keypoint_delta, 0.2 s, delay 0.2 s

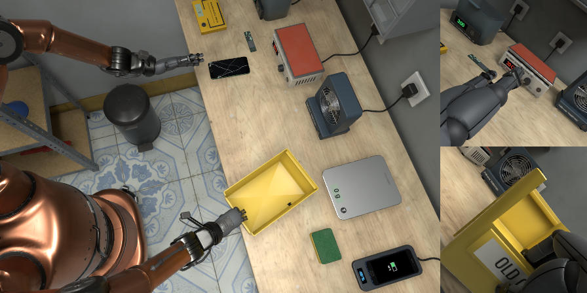R 54 982 86, 32 92 21, 78 -39 49, 0, tips 11 31 103, 17 39 104, 4 41 104, -11 42 103. L -85 856 485, 80 22 -57, -50 -30 -81, 40, tips 58 -73 72, 29 -123 78, 5 -129 85, -19 -124 78. Camera 1900, 0 96 29, 100 0 0

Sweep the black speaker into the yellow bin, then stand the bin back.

R499502501501501498501501498t500498500i500502500m500502500r500502500 L500500500498499496502501503t499499500i500500500m500498496r500500500
